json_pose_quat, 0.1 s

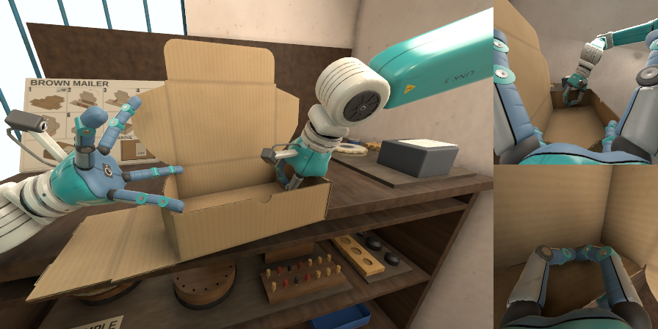R 511 -131 26, 47 15 -87, 80 -49 35, 17, tips 0 -9 119, 8 0 119, 0 22 121, -21 0 120. L 421 96 136, 18 -92 35, -79 8 61, 126, tips 0 94 108, 94 0 109, 0 -95 110, -86 0 117. Base. Head -5 21. Camera 168 -7 203, 93 -7 -35, -8 -100 0
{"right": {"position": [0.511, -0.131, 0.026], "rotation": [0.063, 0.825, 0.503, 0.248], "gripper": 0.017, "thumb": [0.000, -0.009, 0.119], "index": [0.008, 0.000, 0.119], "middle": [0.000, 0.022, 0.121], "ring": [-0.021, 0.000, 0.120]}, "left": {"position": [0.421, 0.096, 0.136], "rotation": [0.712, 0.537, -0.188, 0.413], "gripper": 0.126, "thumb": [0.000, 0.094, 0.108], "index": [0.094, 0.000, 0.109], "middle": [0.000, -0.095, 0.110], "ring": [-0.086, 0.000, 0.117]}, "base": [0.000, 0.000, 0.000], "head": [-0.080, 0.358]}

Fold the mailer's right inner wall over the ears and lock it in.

{"right": {"position": [0.512, -0.133, 0.007], "rotation": [0.063, 0.825, 0.501, 0.254], "gripper": 0.002, "thumb": [0.000, -0.007, 0.119], "index": [0.003, -0.001, 0.116], "middle": [0.000, 0.017, 0.119], "ring": [-0.017, -0.001, 0.118]}, "left": {"position": [0.424, 0.097, 0.126], "rotation": [0.708, 0.543, -0.186, 0.412], "middle": [0.000, -0.104, 0.094], "ring": [-0.104, 0.000, 0.094]}}
